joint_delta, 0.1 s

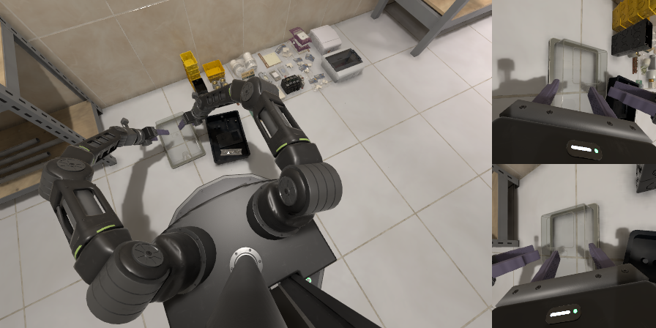R joints 12 90 18 57 -18 17 -10, 678 -2 115, 33 46 -82, 21 -89 -41, 68. L joints 25 85 17 56 -4 26 -32, 678 141 114, 31 -46 -83, -20 -89 41, 68. Torso joints 54. Camera 23 -24 1037, 32 -16 -93, -44 -90 0

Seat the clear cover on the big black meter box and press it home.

R504548511445497508480500 L501547504447498508486500
